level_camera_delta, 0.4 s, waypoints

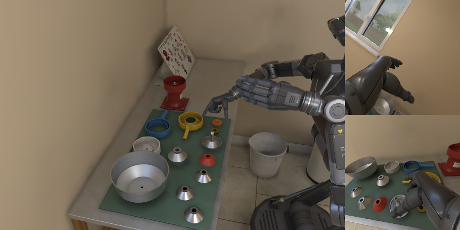R 177 908 1227, -30 69 -66, -91 0 41, 72, tips 15 -12 123, 15 105 124, 6 44 75, -10 40 66, -21 39 60. L 226 463 795, -60 10 79, 76 36 54, 96, tips 15 12 123, 21 -106 124, 4 -106 125, -13 -107 122, -28 -104 102. Base. Camera 1064, -2 59 81, 100 3 0

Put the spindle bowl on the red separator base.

R507536502499511500475t500517501i500477501m499500501r499501501l500500500 L500500500500500500500
